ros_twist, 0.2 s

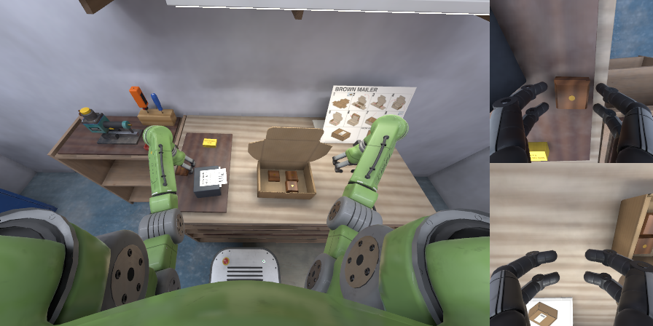R 471 -417 124, 4 0 -100, 0 100 0, 37, tips 18 -26 130, 18 26 130, -18 26 131, -18 -26 131. L 513 323 42, 10 -1 -100, 11 99 0, 74, tips 19 45 147, 18 -45 147, -18 -45 147, -18 45 147. Base. Head 0 57. Camera 103 30 728, 54 -2 -84, 0 -100 2

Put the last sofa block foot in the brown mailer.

right_twist: {linear: {x: 0.000, y: 0.000, z: 0.000}, angular: {x: 0.00, y: 0.00, z: 0.00}}
right_gripper: {position: 0.037}
right_thumb: {thumb_x: 0.000, thumb_y: 0.000, thumb_z: 0.000}
right_index: {index_x: 0.000, index_y: 0.000, index_z: 0.000}
right_middle: {middle_x: 0.000, middle_y: 0.000, middle_z: 0.000}
right_ring: {ring_x: 0.000, ring_y: 0.000, ring_z: 0.000}
left_twist: {linear: {x: -0.001, y: 0.000, z: -0.030}, angular: {x: 0.00, y: 0.00, z: 0.00}}
left_gripper: {position: 0.068}
left_thumb: {thumb_x: 0.000, thumb_y: -0.011, thumb_z: 0.000}
left_index: {index_x: 0.000, index_y: 0.014, index_z: 0.000}
left_middle: {middle_x: 0.000, middle_y: 0.014, middle_z: 0.000}
left_ring: {ring_x: 0.000, ring_y: -0.014, ring_z: 0.000}
cmd_vel: {linear: {x: 0.000, y: 0.000}, angular: {z: 0.00}}
head: {pan: 0.00, tilt: 0.00}
